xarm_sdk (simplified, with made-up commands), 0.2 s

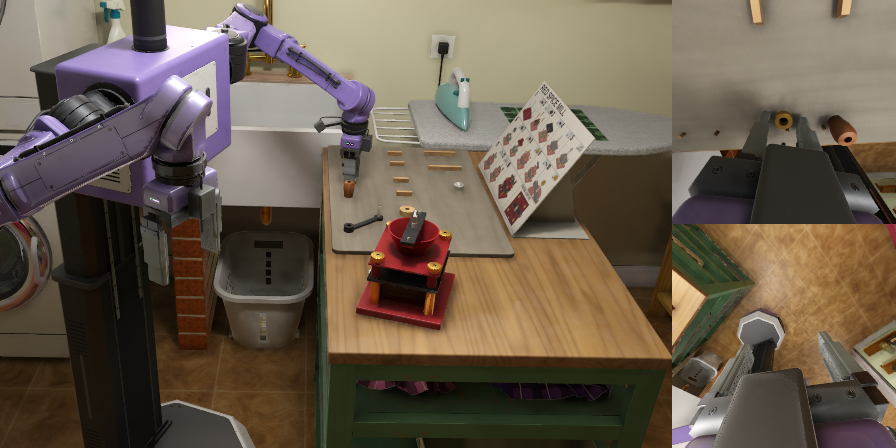R 351 -413 309, 0 0 -100, -21 -98 0, 94. L 295 505 34, 0 0 -100, 12 -99 0, 40. Base. Camera 823 -1181 851, -28 83 -48, 94 34 4
right.set_servo_cartesian([350.8, -413.4, 309.2, -180.0, -0.1, -11.9])
right.set_gripper_position(850)
left.set_servo_cartesian([295.3, 504.9, 33.7, 179.8, -0.1, 7.0])
left.set_gripper_position(359)
base.move(0.0, 0.0, 0.0)

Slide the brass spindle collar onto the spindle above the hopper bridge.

right.set_servo_cartesian([351.2, -413.3, 309.1, -180.0, -0.1, -11.9])
left.set_servo_cartesian([295.7, 505.0, 26.0, 179.8, -0.2, 6.9])
base.move(0.1, 0.0, 0.0)
